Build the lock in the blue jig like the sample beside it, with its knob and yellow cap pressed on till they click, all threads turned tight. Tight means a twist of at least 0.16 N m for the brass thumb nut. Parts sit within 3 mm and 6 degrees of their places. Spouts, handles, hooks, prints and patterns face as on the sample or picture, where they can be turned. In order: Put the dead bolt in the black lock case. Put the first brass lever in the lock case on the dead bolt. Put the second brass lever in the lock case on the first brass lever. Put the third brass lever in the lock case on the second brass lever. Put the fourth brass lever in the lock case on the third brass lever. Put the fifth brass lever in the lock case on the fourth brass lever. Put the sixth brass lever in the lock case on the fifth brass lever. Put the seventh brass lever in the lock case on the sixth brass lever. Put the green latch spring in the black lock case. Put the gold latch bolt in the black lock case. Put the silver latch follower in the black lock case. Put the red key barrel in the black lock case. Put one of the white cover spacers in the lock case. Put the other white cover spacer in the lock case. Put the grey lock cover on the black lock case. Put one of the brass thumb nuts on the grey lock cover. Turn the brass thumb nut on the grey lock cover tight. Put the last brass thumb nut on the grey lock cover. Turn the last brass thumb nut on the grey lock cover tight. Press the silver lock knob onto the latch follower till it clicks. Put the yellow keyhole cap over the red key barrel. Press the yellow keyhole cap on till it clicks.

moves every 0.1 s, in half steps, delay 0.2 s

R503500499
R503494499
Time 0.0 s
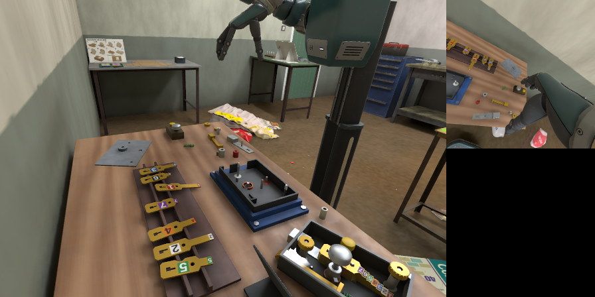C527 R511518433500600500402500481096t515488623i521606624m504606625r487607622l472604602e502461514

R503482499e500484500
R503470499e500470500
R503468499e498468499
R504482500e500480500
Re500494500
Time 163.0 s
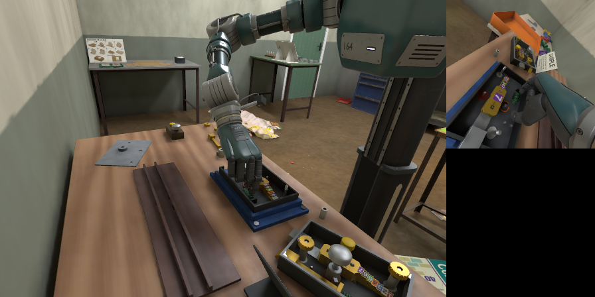C527 R513580363502600494545494411029t514516624i515577626m506544574r490540566l479539559e498506463

R499508502
R503510499502500501500
R503506497
R503506499
R503506499
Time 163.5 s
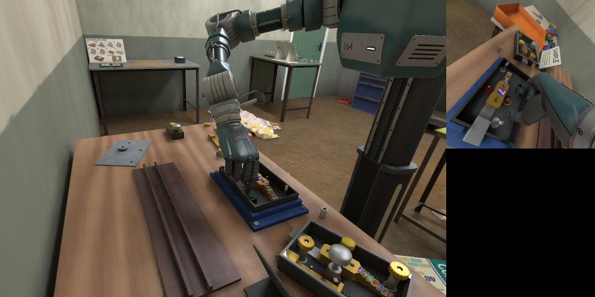C527 R512581366499600500545500411028t515517625i515576625m506544574r490540566l479539559e497503462

R503502499
R503496499
R502490501
R501486503
hold
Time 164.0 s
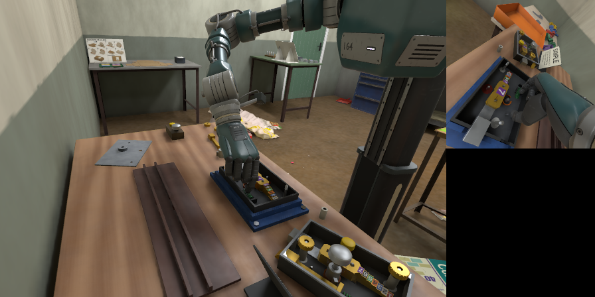C527 R512580366499600500545500411028t515517625i515577625m506544574r490540566l479539559e497503462

hold
R503498499
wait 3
R503480499t500505500i500495500
R502462501500502500500e496474509
R497454514500510500500t500505500i500495500e501466526
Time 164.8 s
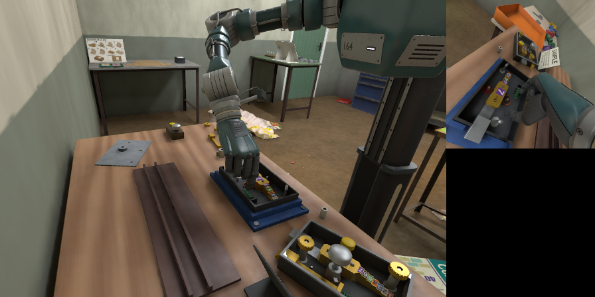C527 R512579366499600500545501411028t515517625i515577625m506544574r490540566l479539559e497502463

R494462532500520500500t500505500i500495500e509468544
R490472550500530500500t500501500i500498500
R487482557500534500500t501505499i501494499m500500498r500500499l500500499
R488492547500528500500t501502500i500498500m501500500r500499500l500500501
R492496533500520500500t500503499i500496499r500499500l501500500
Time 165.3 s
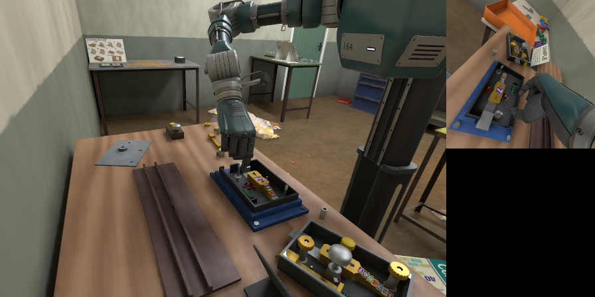C527 R510569374499600500531500405019t515523625i515570626m506544574r490540566l479539559e499495471

R493500529500520500500t500506499i500494499m500500498r500500498l500500498
R491500541500526500500t499500500i499500500m500500501r500501500l501500500
R483502566502538501500t500498501l500500501
R480504586502550501500t500497501m500500502r500500502
R476506602500560500500
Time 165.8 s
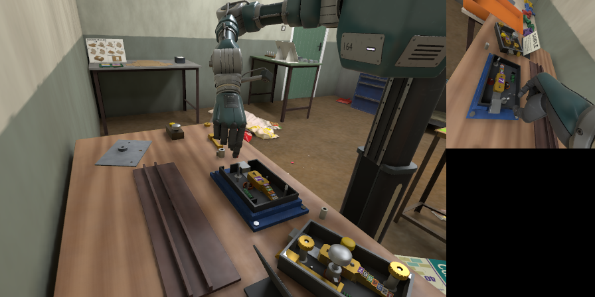C527 R507569384499600500509500400011t515528624i515566625m506543573r490540565l479539559e505494484

R474508606500564500500
R471508609500566500500
R470508606500566500500
R469510608500566500500
R472512607500564500500
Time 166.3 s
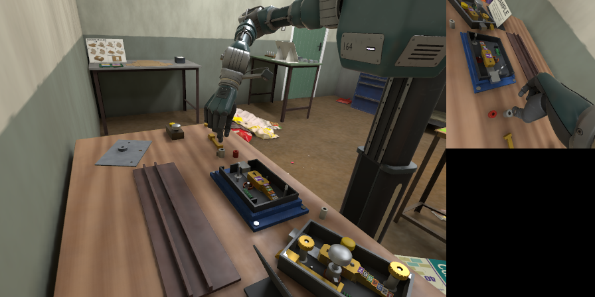C527 R499570411499600500457499410015t515526625i515568625m507543574r490540566l479539560e526495507

R472514607502564501500
R472516605502564501500
R475514593500556500500
R481514576500546500500
R488524549500530500500
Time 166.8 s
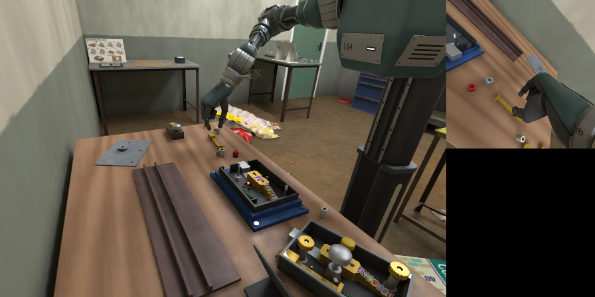C527 R492574438499600500416499446015t515526625i515568625m507543574r490540566l479539560e545492519

R494536526502518501500
R499534508
R502522501
R503510497
R503504497500500500500
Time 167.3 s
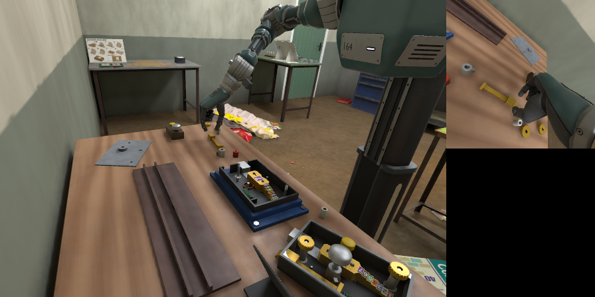C527 R489581448499600500407499464015t515526625i515568625m507543574r490540566l479539560e549492520

hold
hold
hold
R503514499e493500497
R501530498e483504494
R501532498e488512493
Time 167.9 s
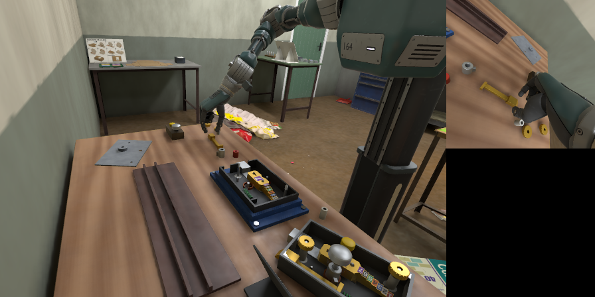C527 R489582448499600500407499464015t515526625i515568625m507543574r490540566l479539560e548493520

R501522498e493510495
R504510500
R503502499
hold
hold
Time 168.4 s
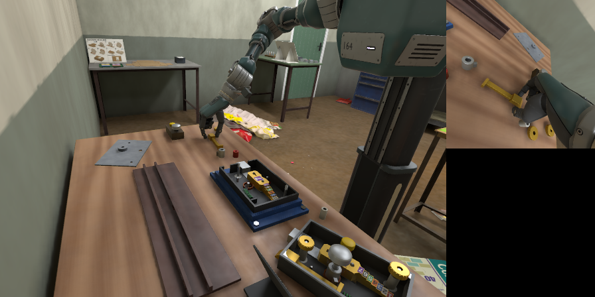C527 R489587448499600500407499464015t515526624i515568625m507543574r490540566l479539560e545494518

hold
Rt500506500i500495500
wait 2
Rt500507500i500495500
Ri500495500
Rt500506499i501495500
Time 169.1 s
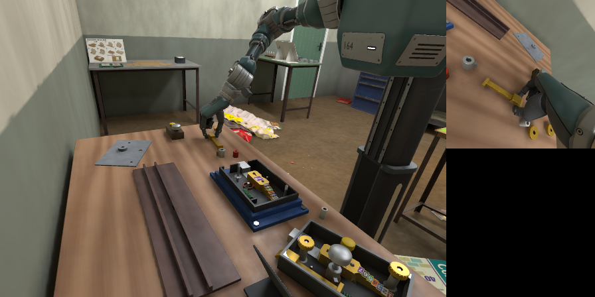C527 R489587448499600500407499464010t515528625i515564625m507543574r490540566l479539560e545494518

Rt500508499i500500499
Rt501516495i502487495m500500499r500500499l500500499
Rt503528489i505474489m500500497r500500497l500500497
Rt505537482i507464482l501500497
Rm500500497r500500497
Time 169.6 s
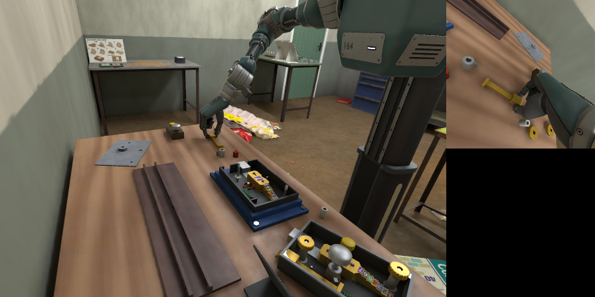C527 R489587448499600500407499464005t515532625i515561625m506544574r490540566l479539560e545494518

Rm500500497r500500497l501501497
Ri507467482m500500497
Rm500500497r500500497
Rm500500497r500500497l500500498
R501500498
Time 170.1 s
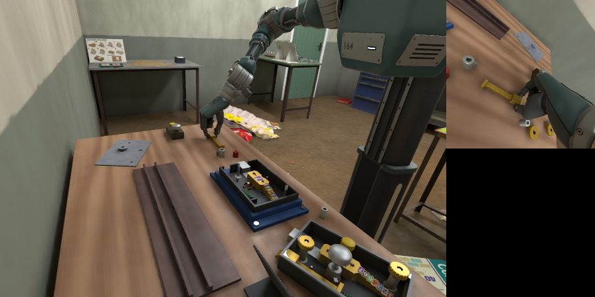C527 R489587448499600500407499464003t515533625i516559625m507544569r490540561l479540555e545494518

R501484498m500500497r500501497l500500498
R501464496
R505448481m500500497l500501498
R511442459498498499500
R518444432t506536482m500501498r500501499
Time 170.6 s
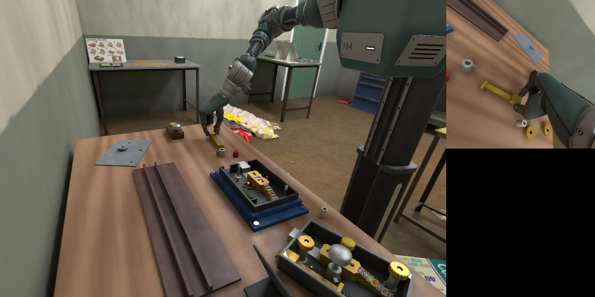C527 R489585448499600500407500464003t514533625i516559625m507544566r490541558l479540553e546493519

R519452411498496499500
R522464397498496499500
R524472393498496499500r499501499l500501499e427530457
R525476390496496499500e420532446
R525478392496496499500e419532437
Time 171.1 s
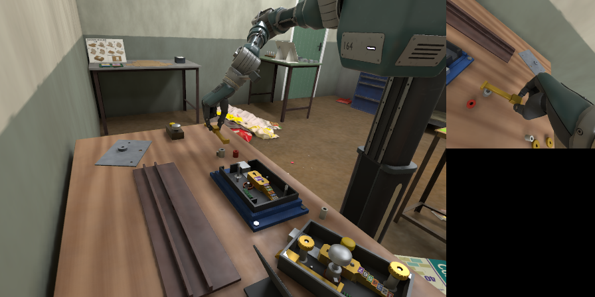C527 R493572428500600499408499462004t514534625i516560625m507545563r490542557l478541551e539496515

R524482398496496499500
R523486408
R520492426498498499500
R515496446498498499500
R512498464
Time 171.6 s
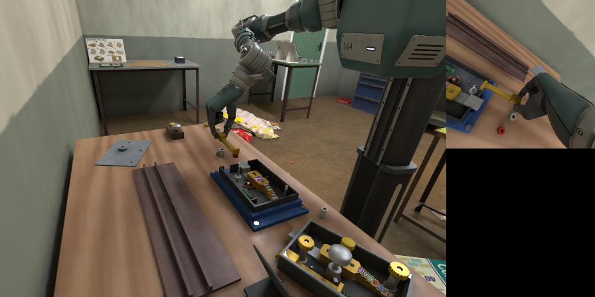C527 R498568405501600496409499459004t515534624i516560625m507545563r490542556l478542551e520504499

R510500469
R512506457498498499500e476514461
R513514443e471522448
R513526443e475528448
R511536455
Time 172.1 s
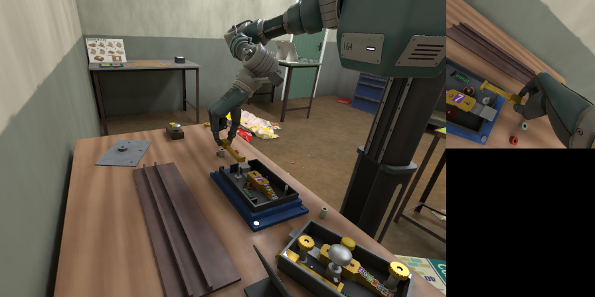C527 R501568394502600495409499458004t515534624i516560625m507545563r490542556l478542551e513510489

R507532477500498500500
R505522493
R503510499
hold
hold
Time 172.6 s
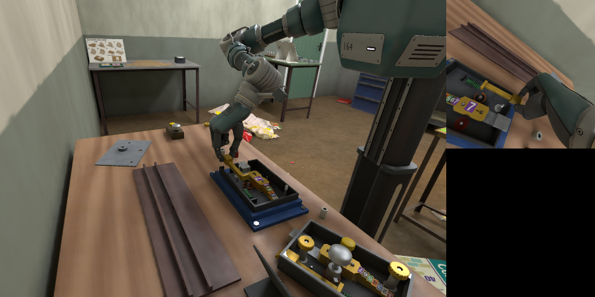C527 R502575385502600495410500457004t515534624i516560625m507545563r490542556l478542551e509516480

hold
hold
R503500499496500499500
R502502501
R502506501496502499500
R503508499
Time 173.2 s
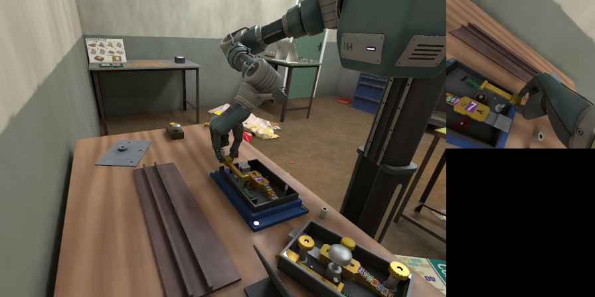C527 R502576385502600494410500457004t515534624i516560625m507545563r490542556l478542551e510516480

R503508497
R503506497
hold
hold
hold
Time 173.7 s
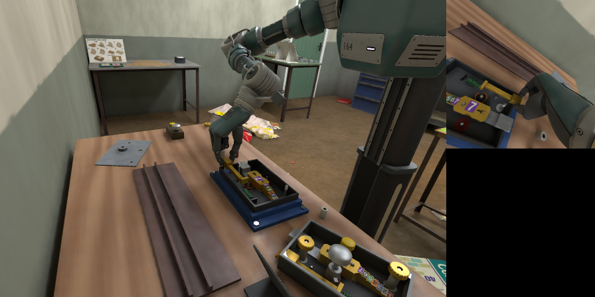C527 R502578385503600493410499457004t515534624i516560625m507545563r490542556l478542551e511517481

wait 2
R503508499
R503516499
R503522499
R503522497
R503516497
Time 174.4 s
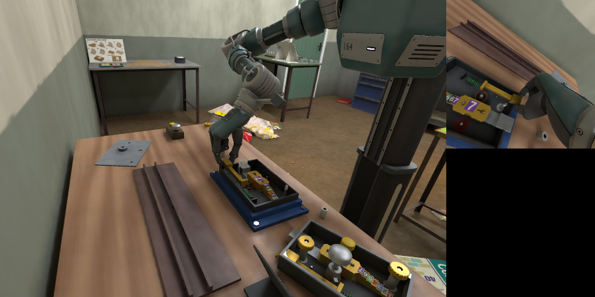C527 R502579385503600493410499457004t514534624i516560625m507545563r490542556l478542551e511518481

R503510497
hold
R503502497t507536482r500501500
hold
hold
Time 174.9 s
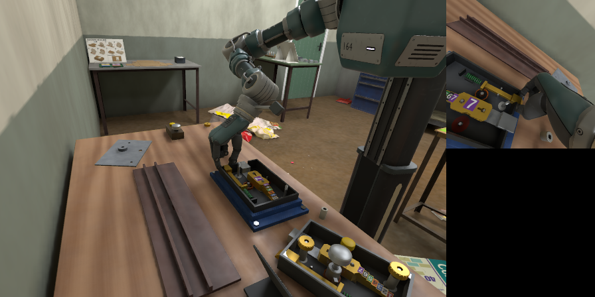C527 R502583385503600493410499457004t514534624i516560625m507545563r490542556l478542551e512520481

hold
Rt503519493i503482493
Rt499500500i500499500
Rt500499500i500501500
Rt500499500i500502500
Rt501499500
Rt501498500i500502500
Rt502493500i500507500m500498503r500498503l500498503
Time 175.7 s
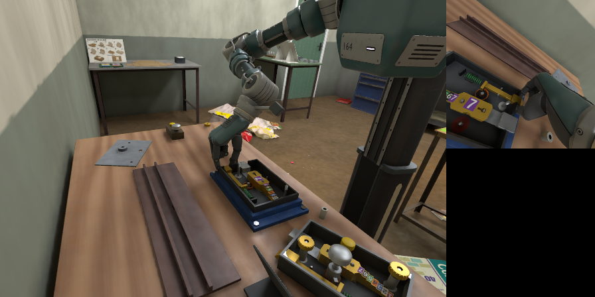C527 R502583385503600493410499457007t514531625i515562626m507545563r490543556l478542551e512520481

Rt502493499i500508499m500498504r500497504
Ri500509500m500499507r500498507l501498506
Ri499510500l500500504
Rt502499500i499506501m499501507r500500506l501499506
Rt502508499i500499500m499500504r500500503l501499503
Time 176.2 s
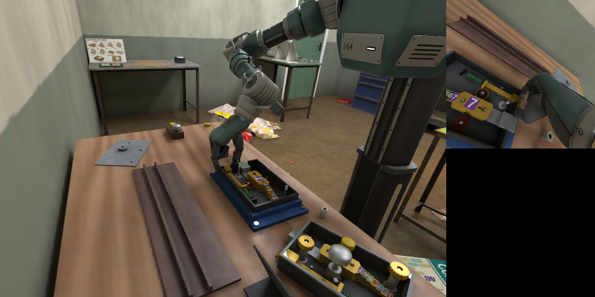C527 R503583385503600493410499457014t514525624i516564624m507543568r490540561l478540555e512520481

Rt503520495i502487497m499500500r500500499l501500500
Rt504531489i504476491m500500497l501500497
Rt504528489i504475490r500500497
R503498499t503519494i503482494m500500497r500500497l501501498
R498500510t502511497i501491497m500500497l501501498
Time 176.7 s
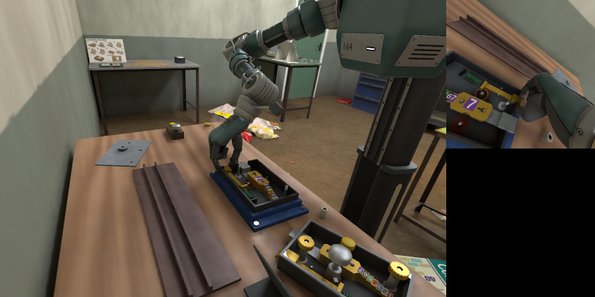C527 R502583385503600493410499457003t515533622i517561623m506543571r490540563l479539557e512520481

R492500521t500502500i498499500m500500497r500500497l500500498e506482524
R483502528t500499500i498502500m500500497l500500498
R476504529t498498501i498502501m500500497r500501497l500500498
R472504513t498498501i499503501m500501499r500501499l500501499
R472502494t499495501i499504501m500500507r500500506l500499505
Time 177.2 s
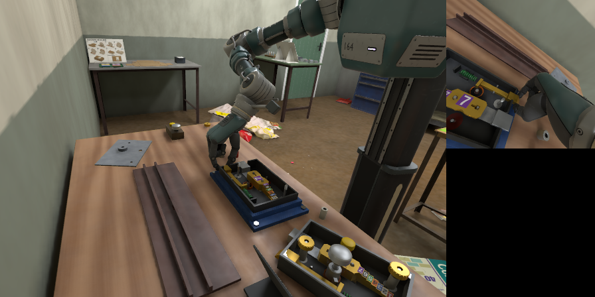C527 R500584389503600493410499457006t516532623i516562624m506543566r490540559l479540554e513518484

R484500481
R500500478
R508500479
R511500483t501499500m500500502r500500502l500500502
R507500488r500500501
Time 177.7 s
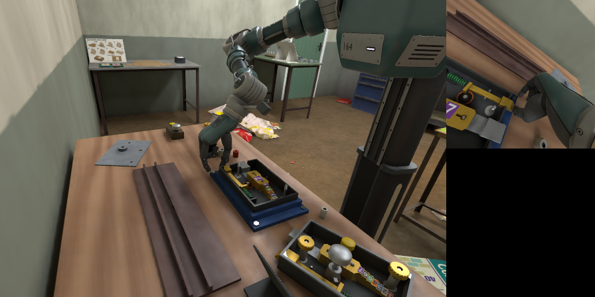C527 R496584387503600493410500457013t514527624i515567625m506543572r490540565l479539558e512517483

R505500491
R504500495t502499500
hold
R502498501
R500496504t503500500
R498496506
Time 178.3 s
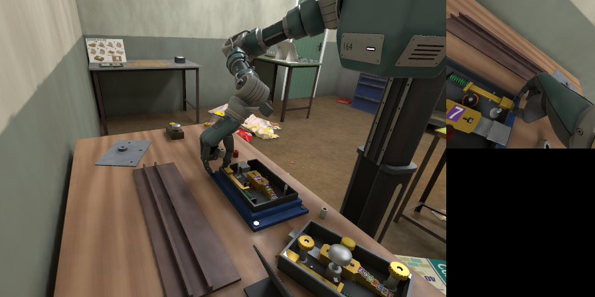C527 R496584385503600493410499457014t514526624i515567625m506543574r490540566l478539560e511518481

R498498506t501500500
R499498504t499500500
hold
hold
hold
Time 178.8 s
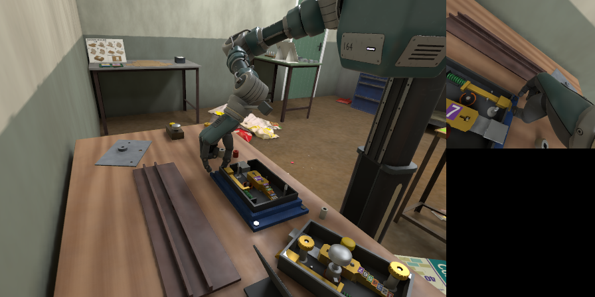C527 R496584387503600493410499457014t516526624i515567625m506543574r490540566l478539560e512518483

hold
R503482499t500498500i500502500e495486502
R503466499500502500500e492478503
R502460505501510503500
R506468513502520501500
R507478522502534501500
R507486531502546501500
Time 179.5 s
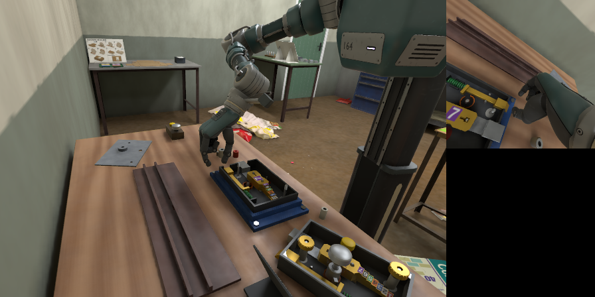C527 R496578387502600493409499460017t515524624i515569625m506543574r490540566l478539560e511515483

R508490535504556501500e502522488
R508492540504562500500e500522483
R508490540504564500500e501524481
R509492542504564500500e503526480
R509494542506564500500
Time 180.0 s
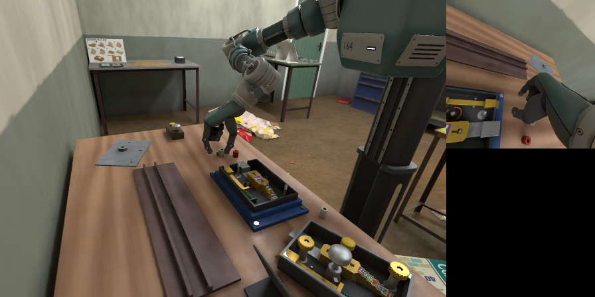C527 R497575394499600494400499493017t515524624i515569625m506543574r490540566l478539560e512519481

R508496541505564498500
R508496540505562498500e478482479
R508498540503562497500e447428475
R503496536504554500500e445416477
R503502531505546498500e465442484
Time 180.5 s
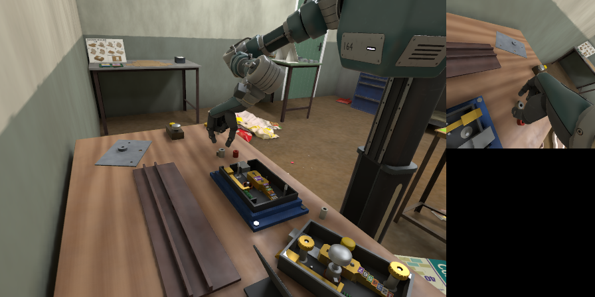C527 R499573406499600497414500551017t515524624i515569625m506543574r490540566l478539560e512524476

R505516521503530497500e481466488
R505530510501518498500e493490495
R503530503e501504498
R502522501
R503510499
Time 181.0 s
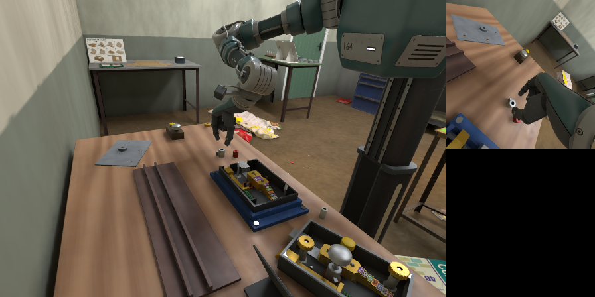C527 R499576413499600500436500577017t515524624i515569625m506543574r490540566l478539560e503511472

hold
hold
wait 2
R503512499
R503524499
R503528499
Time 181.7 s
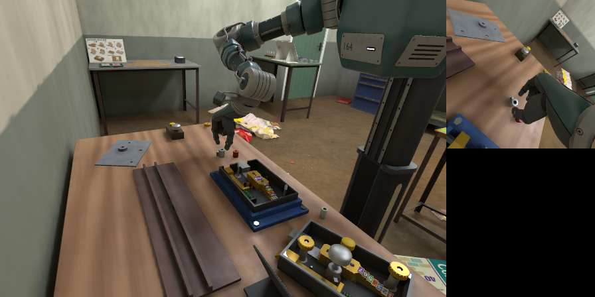C527 R499579413499600500437500578017t515524624i515569625m506543574r490540566l478539560e504512472

R501520498
R501510498
hold
R503500499
hold
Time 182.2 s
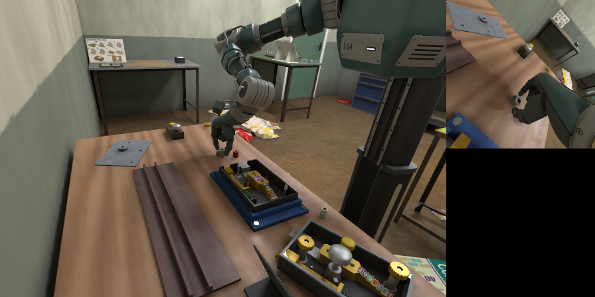C527 R499584413499600500437500578017t515524624i515569625m506543574r490540566l478539560e505515471

hold
Rt500505500i500496500
hold
Ri500496500
Rt500504500i500495500
hold
Rt499503500i500495500
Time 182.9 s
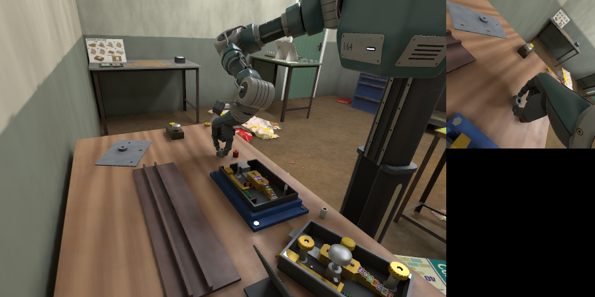C527 R499584414499600500437500578010t516529624i515565625m506543574r490540566l478539560e505515472

Rt500499500i500499500
Rt500504499i501495499m500500499r500500499l501500499
Rt501509497i502492497m500500497r500500497l501500497
Rt501512497i502489497
Rm500500497r500500497
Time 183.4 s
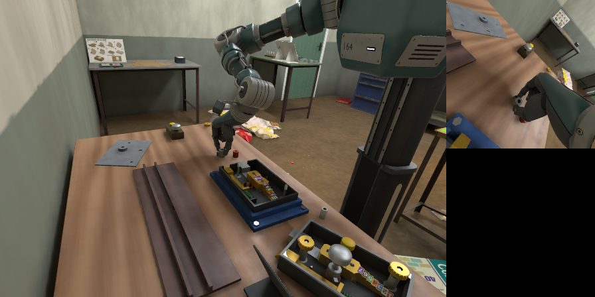C527 R499584414499600500437500578007t515530624i516562626m506543574r490540566l479539560e505515472

Ri501490497m500500497r500500497l501500497
Rm500500497
Rm500500497r500500497
Rm500500497r500500497l500500498
R503496499
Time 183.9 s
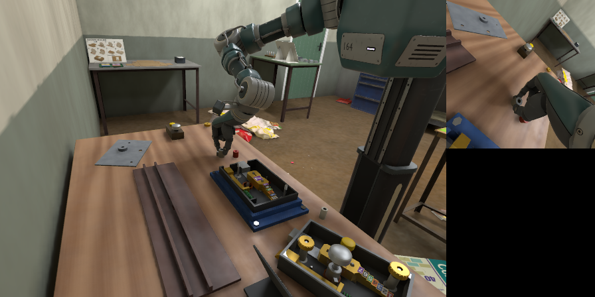C527 R499584414499600500437500578006t516531624i516561625m506543569r490540561l479539555e505515472

R503480499m500500497r500501497l500501498
R503464497
R507458488502492501500e489478496
R511462476503480499500m500501498r499501499l500501499
R516466459500462500500
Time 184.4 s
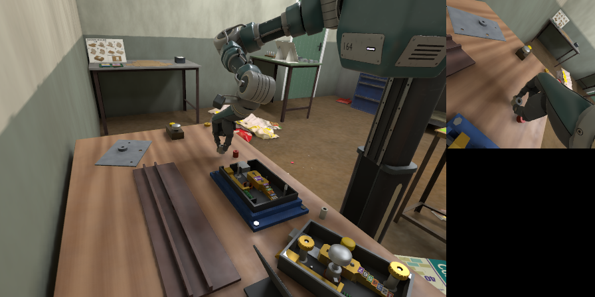C527 R499580413499600499437500577006t516531624i516561625m507543565r491541557l479540552e504514472

R523470447500450500500
R529470436500442500500m500501499r500501499l500501499e478474464
R528468432500438500500e476468461
R529468430500434500500e478462464
R528470432500436500500e481464465
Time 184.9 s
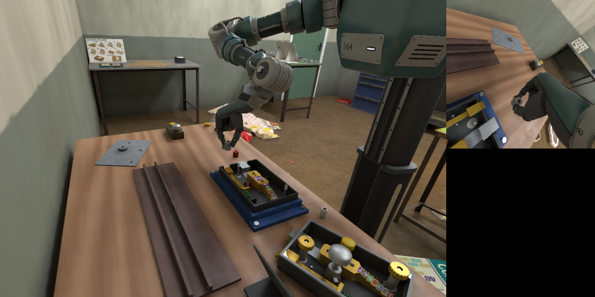C527 R504572402499600500412499548006t516531624i516561625m507545563r490542556l478541551e500508466

R529474436500438500500e486468471
R527480442500444500500e488470476
R521486452500454500500
R516492463498466499500
R512498475498478499500
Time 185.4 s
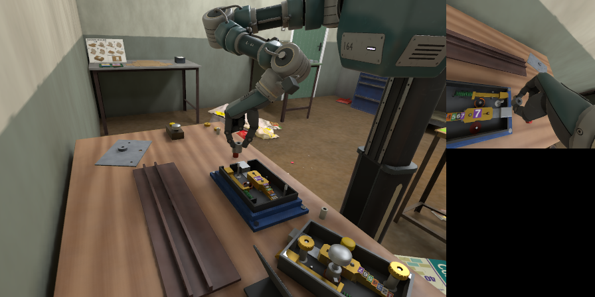C527 R510565386499600500400499497007t516531624i516561625m507545563r490542556l478542551e495500456

R510500480500482500500
R513504473500476500500
R517510462500464500500e495486485
R521522452500456500500
R522532448500452500500
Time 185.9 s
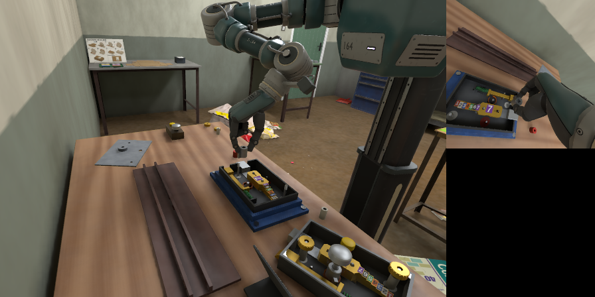C527 R513565380499600500403499478007t516531624i516561625m507545563r490542556l478542551e494498453

R518540458500460500500
R513540471498472499500
R509532487498486499500t502511497r500501500e503512493
R505522493
R503510497
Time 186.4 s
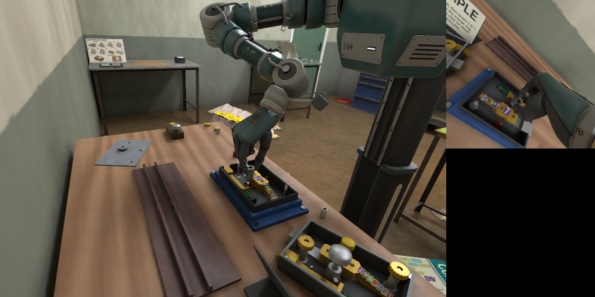C527 R517574369499600500417499445007t516531624i516561625m507545563r490542556l478542551e494499449

hold
hold
Rt500508498i501492498
Rt499505499i500495499
Rt499504499i500496499m500499502r500500501l500500501
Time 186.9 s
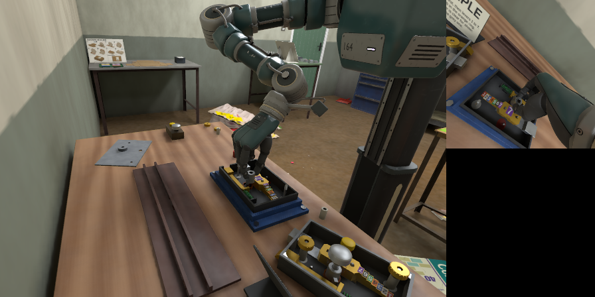C527 R517576369499600500417499444006t517532624i516561625m507545563r490543556l478542551e494500448

Rm500499503r500499502l500499502
Rt500504499m500499503
Rm500500502r500499502l501499502
R502500501502492501500
R502500501502478501500
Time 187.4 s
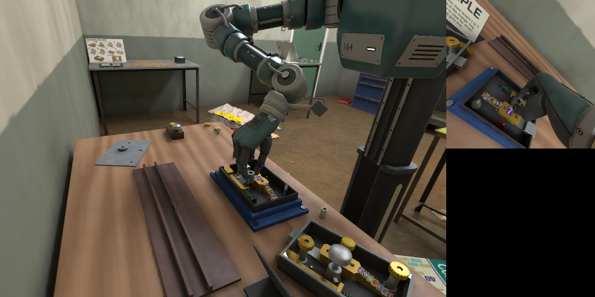C527 R517576369499600500417499444006t516531624i515562626m507544565r490542558l478541553e494500448

R500502500500476500500
R500502500500486500500
R498506499
R496508499
R496510499
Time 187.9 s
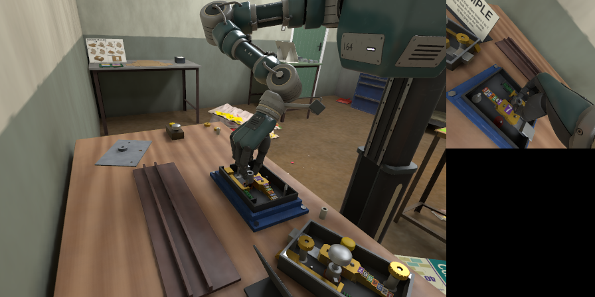C527 R517577370499600500425500434007t516531624i515562626m507544566r490542559l479540554e494498451

R501508498
R504506500
hold
hold
hold
